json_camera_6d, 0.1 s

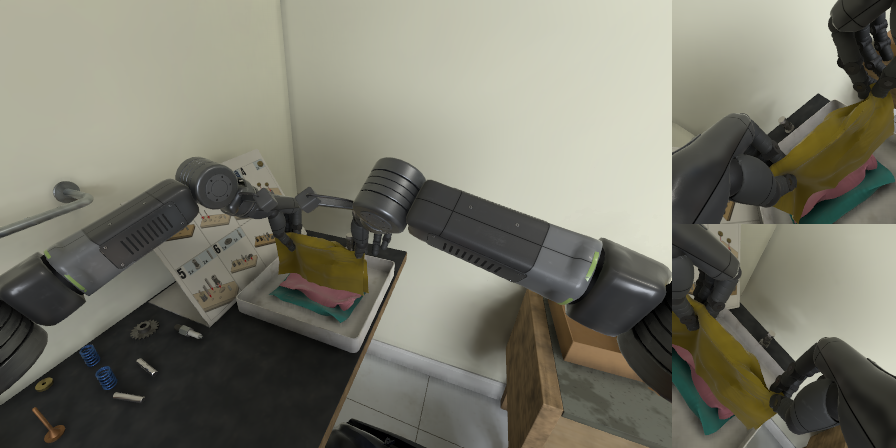R 45 49 576, -4 77 64, 4 -64 77, 0, tips 18 41 123, 23 54 127, 7 51 126, -13 47 121, -28 49 109. L -85 38 632, 21 81 55, -56 56 -61, 0, tips 13 -38 125, 20 -50 125, 2 -47 125, -12 -47 122, -28 -60 108. Base. Head 9 20. Camera 504, -2 -88 -48
{"right": {"position": [0.045, 0.049, 0.576], "rotation": [-0.998, -0.059, 0.005, 0.042, -0.637, 0.769], "gripper": 0.000, "thumb": [0.018, 0.041, 0.123], "index": [0.023, 0.054, 0.127], "middle": [0.007, 0.051, 0.126], "ring": [-0.013, 0.047, 0.121], "little": [-0.028, 0.049, 0.109]}, "left": {"position": [-0.085, 0.038, 0.632], "rotation": [0.801, 0.184, -0.570, -0.561, 0.562, -0.607], "gripper": 0.000, "thumb": [0.013, -0.038, 0.125], "index": [0.020, -0.050, 0.125], "middle": [0.002, -0.047, 0.125], "ring": [-0.012, -0.047, 0.122], "little": [-0.028, -0.060, 0.108]}, "base": [0.000, 0.000, 0.000], "head": [0.148, 0.351]}

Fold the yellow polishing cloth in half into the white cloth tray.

{"right": {"position": [0.050, 0.038, 0.606], "rotation": [-0.998, -0.051, 0.025, 0.053, -0.677, 0.734], "gripper": 0.000, "thumb": [0.022, 0.079, 0.099], "index": [0.017, 0.022, 0.110], "middle": [0.005, 0.039, 0.119], "ring": [-0.013, 0.047, 0.121], "little": [-0.028, 0.049, 0.109]}, "left": {"position": [-0.079, 0.025, 0.663], "rotation": [0.790, 0.211, -0.576, -0.570, 0.600, -0.562], "gripper": 0.001, "thumb": [0.018, -0.068, 0.111], "index": [0.019, -0.033, 0.118], "middle": [0.005, -0.039, 0.121], "ring": [-0.012, -0.047, 0.122], "little": [-0.028, -0.060, 0.109]}, "base": [0.000, 0.000, 0.000], "head": [0.149, 0.352]}
